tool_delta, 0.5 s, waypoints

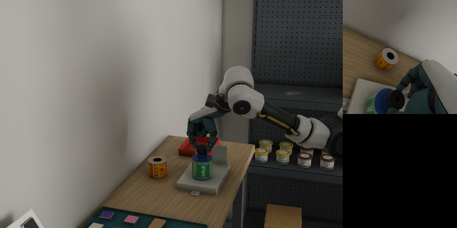R 77 471 1132, 0 100 0, -78 0 62, 18, tips 15 23 124, 16 69 125, 6 44 73, -10 40 64, -21 39 58. Base. Camera 589, -1 31 95, 100 2 0

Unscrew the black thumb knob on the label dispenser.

R500500507500500504508t500499501i499504501m500500502r500500502l500500502 B500500500
